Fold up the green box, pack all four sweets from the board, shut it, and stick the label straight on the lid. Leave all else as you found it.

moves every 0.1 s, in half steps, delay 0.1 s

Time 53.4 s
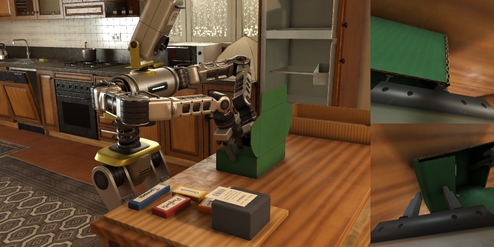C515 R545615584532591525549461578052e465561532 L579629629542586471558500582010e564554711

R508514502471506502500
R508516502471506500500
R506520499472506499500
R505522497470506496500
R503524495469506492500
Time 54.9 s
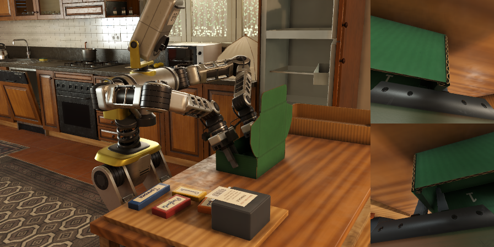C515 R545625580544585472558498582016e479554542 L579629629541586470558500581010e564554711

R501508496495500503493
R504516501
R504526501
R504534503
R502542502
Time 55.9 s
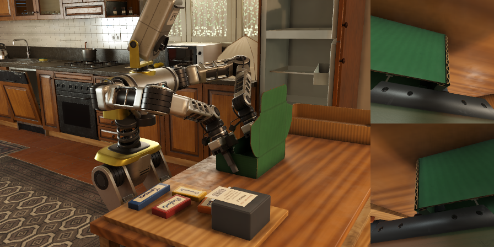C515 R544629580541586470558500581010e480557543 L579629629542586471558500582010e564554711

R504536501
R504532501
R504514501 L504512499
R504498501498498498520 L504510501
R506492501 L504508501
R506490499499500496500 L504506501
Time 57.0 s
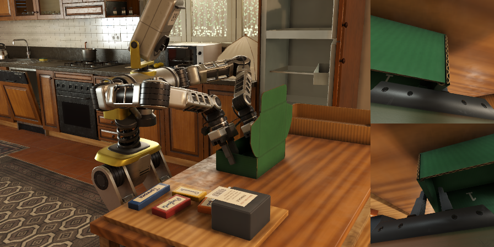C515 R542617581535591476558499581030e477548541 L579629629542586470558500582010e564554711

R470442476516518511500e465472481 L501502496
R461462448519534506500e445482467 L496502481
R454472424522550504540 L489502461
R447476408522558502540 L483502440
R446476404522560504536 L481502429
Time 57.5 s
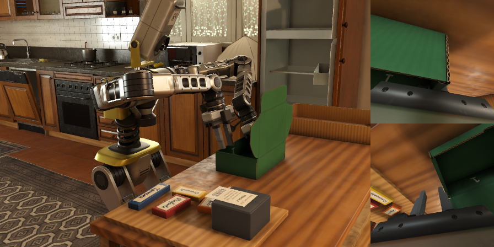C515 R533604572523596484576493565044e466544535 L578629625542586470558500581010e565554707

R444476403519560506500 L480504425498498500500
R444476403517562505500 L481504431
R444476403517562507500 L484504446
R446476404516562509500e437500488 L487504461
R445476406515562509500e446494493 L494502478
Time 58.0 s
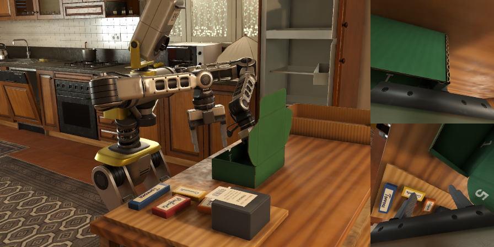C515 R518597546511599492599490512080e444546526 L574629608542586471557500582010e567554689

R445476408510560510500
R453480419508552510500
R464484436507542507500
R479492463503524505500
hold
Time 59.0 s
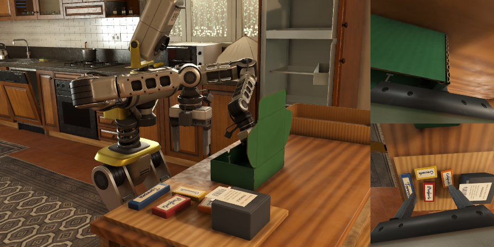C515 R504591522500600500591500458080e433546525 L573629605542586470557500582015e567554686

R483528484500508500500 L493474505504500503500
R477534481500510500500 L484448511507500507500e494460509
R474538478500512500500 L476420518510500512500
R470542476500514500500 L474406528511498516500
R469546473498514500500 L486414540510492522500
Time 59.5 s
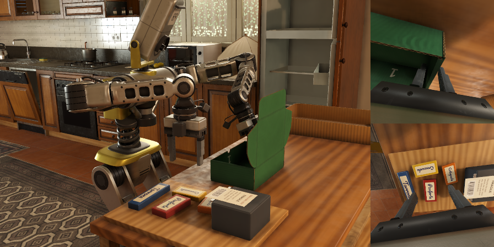C515 R500598518500600500587500451077e428549524 L570619607538589474557500582031e566547688

R471546474498514500500 L502432553507486528500
R472542476500512500500 L524446574506478534500
R474538478500512500500 L539452589504470540500
R477532481500510500500 L546452599504466542500
R482524486500508500500 L546454597502466541500
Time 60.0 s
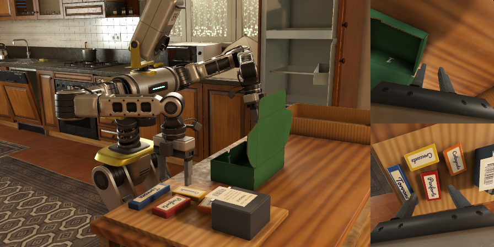C515 R492610511500600500581500441077e421555524 L572600624515597483542509590031e563543705

R491514492 L541462583503470535500e483506554
L532470567503478527500e487502534
L519484538503488517500e493500517
hold
hold
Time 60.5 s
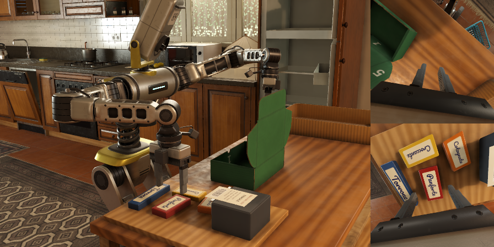C515 R489613509500600500578500438077e419556524 L581591644490598485517516597031e559545718

L500500498500500498500
R500502500 L500500500
R500518500
R498536500
R498548500
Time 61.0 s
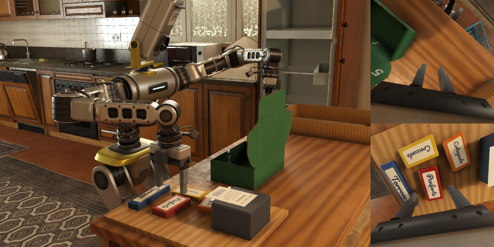C515 R489615509500600500578500438077e419557524 L581591644490598486517516597031e559544718

R498552500e504506499
R500548500
R500536500500500500497
R500520500
R500506500500500500497
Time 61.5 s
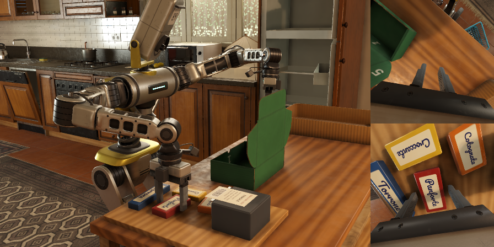C515 R489627509500600500578500438074e420559524 L581591644490598486517516597031e559544718

R500500500
R500500500500500500497
hold
R500500500500500500497
hold
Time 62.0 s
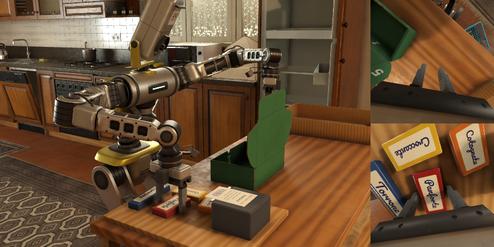C515 R489627509500600500578500438068e420559524 L581591644490598486517516597031e559544718

R500500500500500500497
hold
R500500500500500500497
hold
R500500500500500500497
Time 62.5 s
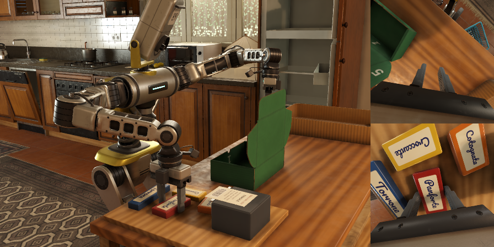C515 R489627509500600500578500438059e420559524 L581591644490598486517516597031e559544718

hold
R500500500500500500497
hold
R500500500500500500497
hold
R500496500
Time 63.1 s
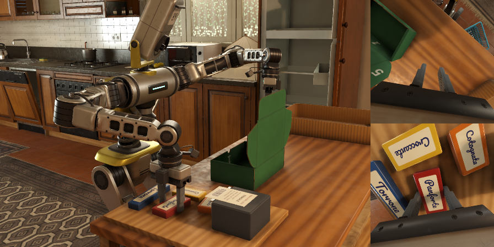C515 R489627509500600500578500438054e420559524 L581591644490598486517516597031e559544718

R500474500500500500497
R504450503
R514434513498492500500
R528432526500482500500
R548446546500466500500
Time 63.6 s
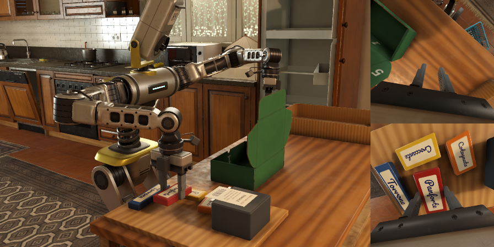C515 R491617511500600500581500441053e420557524 L581591644490598486517516597031e559544718

R567464564500452500500
R579474577500442500500e573478500
R584476582500440500500e580474506
R585480588500438500500
R584484590500438500500
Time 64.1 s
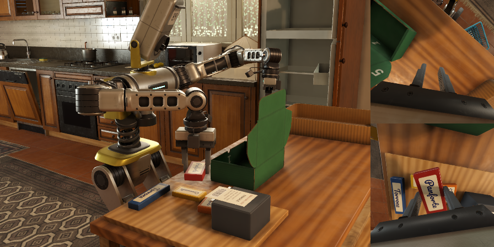C515 R512607532500600499600500491053e441550525 L581591644490598486517516597031e559544718

R581488594500438500500
R579494595500438500500
R577498597502438500500
R574500598502438500500
R572504598500438498500e588496550
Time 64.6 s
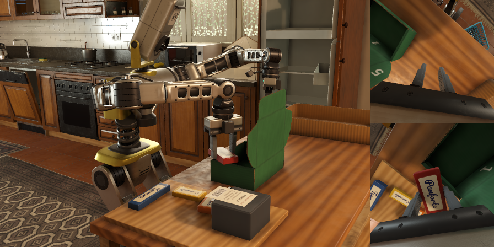C515 R531606555499600500591501542053e461549531 L581591644490598486517516597031e559544718

R574504598500440498500
R577502597500444500500
R579504593500452500500
R583506586500472498500
R585506578500490498500
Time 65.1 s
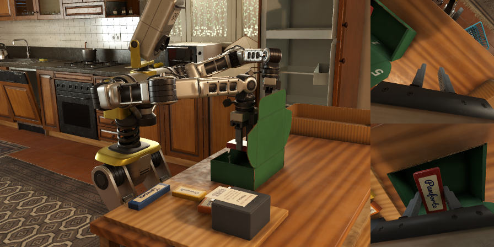C515 R552607581499600500559501581053e485550548 L581591644490598486517516597031e559544718

R573506561
R555504543
R528500522
R509500506
hold
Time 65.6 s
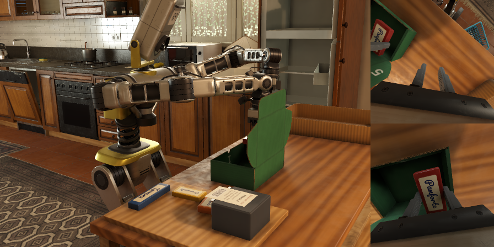C515 R566608594500600500557500582053e498553569 L581591644490598486517516597031e559544718

hold
R500498498
hold
R500512498
R500540498
R500566498
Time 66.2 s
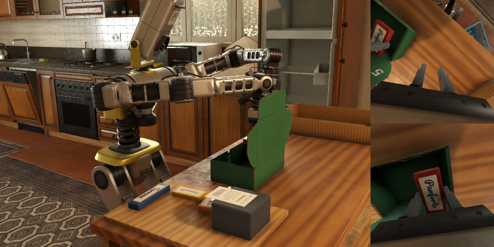C515 R566609593500600500558500582053e498554569 L581591644490598486517516597031e559544718

R500580498
R500580500
R502564500
R500540500
R500518500
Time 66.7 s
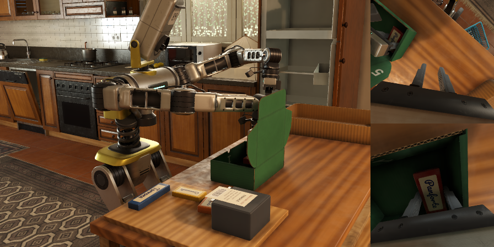C515 R566628593500600500558500582053e499564569 L581591644490598486517516597031e559544718

R500504500500500500510
hold
hold
hold
R500486502
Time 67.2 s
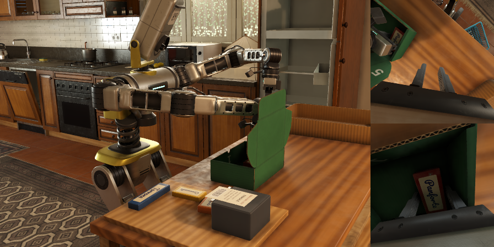C515 R566631593500600500558500582063e499565569 L581591644490598486517516597031e559544718

R500462502
R498434500
R496410499
R487408493
R475426483
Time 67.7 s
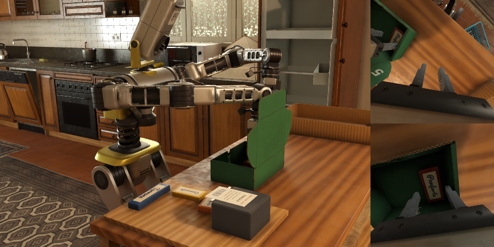C515 R566615593500600500558500582063e498558568 L581591644490598486517516597031e559544718

R456452463
R436472441
R419484425e429478406
R413490415
R414492410500498500500
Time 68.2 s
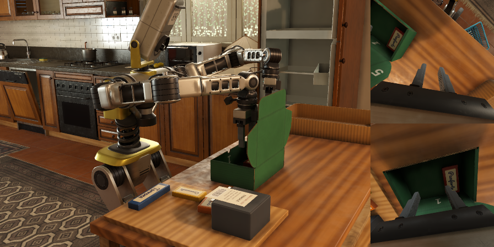C515 R550605579500600500558500582063e487550551 L581591644490598486517516597031e559544718

R417494404
R420496401500496502509
R424500397500494502500
R424504399500494502500
R419510404500496502500e403506463
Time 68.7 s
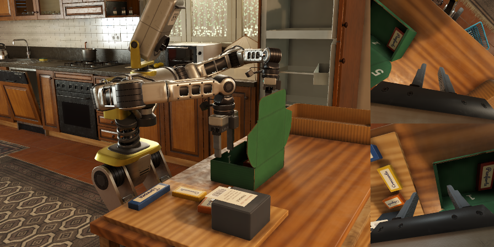C515 R527604550501600500554500584072e457550529 L581591644490598486517516597031e559544718

R413520414500496500500e400512468
R409530423500494500500e397516476
R415536436
R430532453500496502500
R452522472
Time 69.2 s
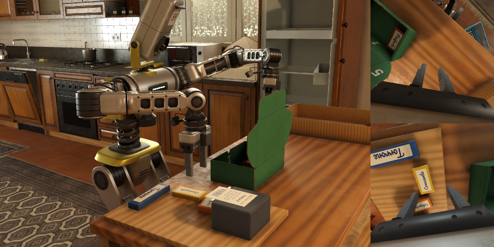C515 R504611531501600500551500586072e432555523 L581591644490598486517516597031e559545718

R480510488
hold
hold
R500500500
R500502500
R500518500
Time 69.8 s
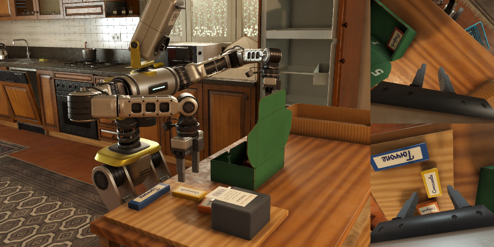C515 R502613530500600500550500586072e430555523 L581591644490598486517516597031e559545718

R500536502
R500550502
R500552502
R500548502
R500538500500500500497
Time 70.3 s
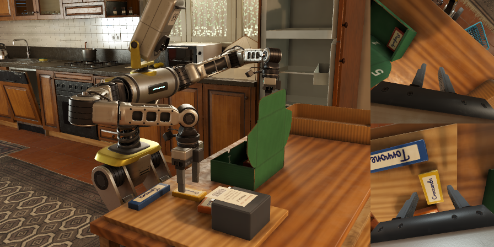C515 R502624530500600500550500586072e431560523 L581591644490598486517516597031e559545718

R500520500
R500506500500500500497
R500500500500500498497
R500500500500500500497
R500500500500500500497
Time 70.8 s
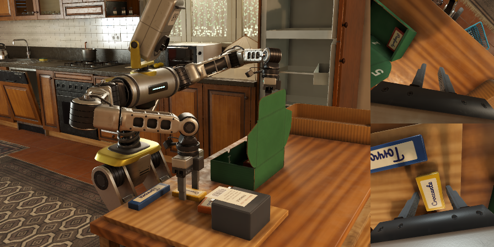C515 R502627530500600500550500586066e431561523 L581591644490598486517516597031e559545718

R500500500500500500497
R500498500500500500497
R500498500500500500497
R500500500500500500497
R500500500500500500497
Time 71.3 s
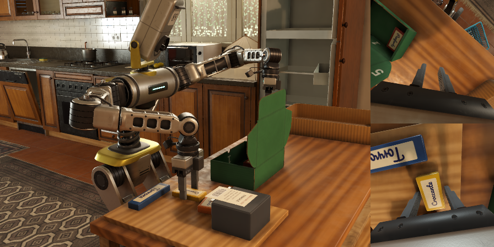C515 R502627530500600500550500586059e431561523 L581591644490598486517516597031e559545718

R500500500500500500497
R500500500500500500497
R500500500500500500497
R500500500500500500497
R500500500500500500497
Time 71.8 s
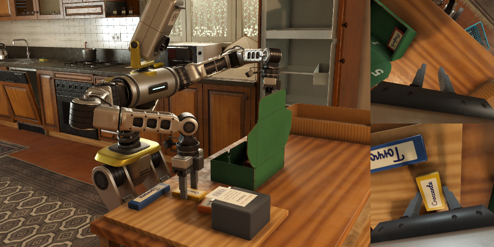C515 R502627530500600500550500586050e431561523 L581591644490598486517516597031e559545718

R500500500500500500497
hold
R500496500
R500476500
R504450501
R517430507
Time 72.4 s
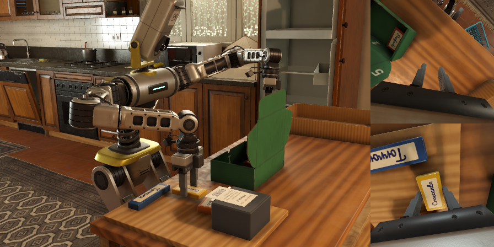C515 R502624530500600500550500586050e431560523 L581591644490598486517516597031e559545718

R535422517500502500500e536468503
R563432531500504500500e562464508
R585450545500504500500
R589470564500504500500
R588480581500506500500
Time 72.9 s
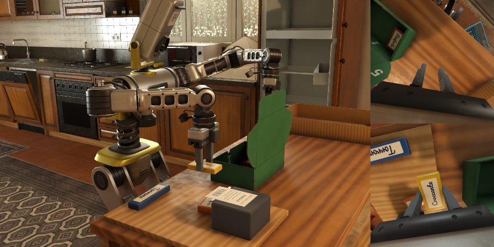C515 R517607538500600500553500585050e443553525 L581591644490598486517516597031e559545718

R580494591500506500500
R575500594500504500500
R575504594500504498500
R577506593500504498500e589492556
R581506587
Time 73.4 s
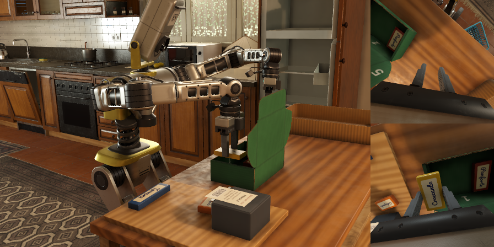C515 R538606563500600500557500583050e468551535 L581591644490598486517516597031e559545718

R583506577500502500500
R572508559
R557506540
R531504518500500498500
R509502506
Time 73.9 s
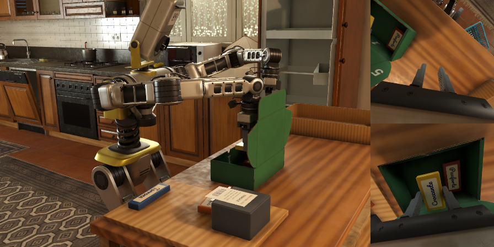C515 R556608579499600500558501582050e488551552 L581591644490598486517516597031e559544718

hold
hold
R500526498
R502554498
R500578498
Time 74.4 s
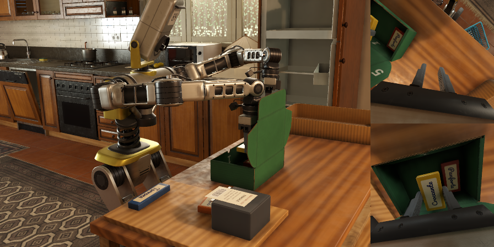C515 R556612579500600500558500582050e489553553 L581591644490598486517516597031e559544718

R500584500
R500574500
R500554500
R502528500
R500510500500500500509
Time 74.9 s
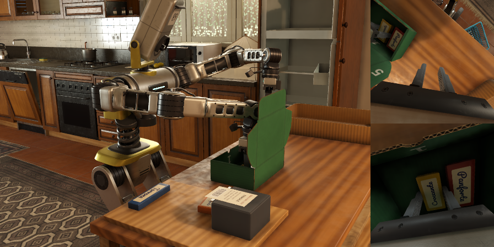C515 R557630579500600500558500582050e490563554 L581591644490598486517516597031e559544718

R500500500
hold
hold
R500496500
R498474500
R498446502
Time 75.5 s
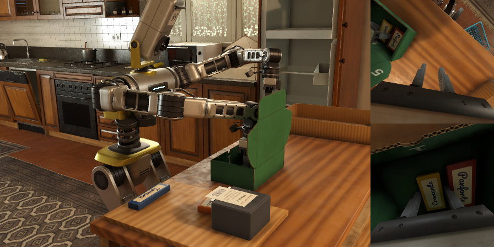C515 R557630579500600500558500582059e490563554 L581591644490598486517516597031e559544718

R496416501
R492402498
R476414487
R459440471
R435464448
